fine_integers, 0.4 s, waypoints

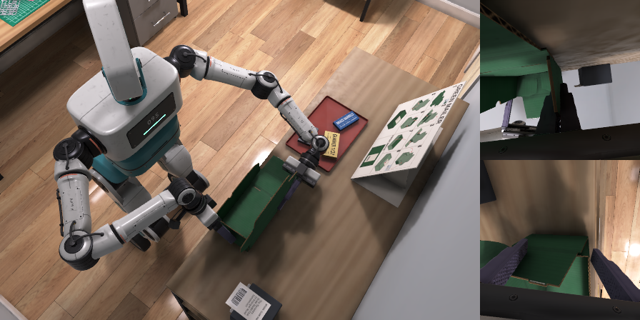R 492 -90 79, 37 18 -91, -92 23 -32, 110. L 589 103 51, 4 -97 -26, 100 4 -1, 3. Base. Camera 795 -418 1348, -28 39 -88, 79 62 2
49205,-8951,7911,-17264,21128,-1321,11010,58947,10281,5084,13652,14256,-10535,269,0,0,0

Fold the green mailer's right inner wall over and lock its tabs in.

47317,-7460,8079,-20385,20155,-3405,11026,58646,10125,5073,13759,14184,-10650,30,6,5,1
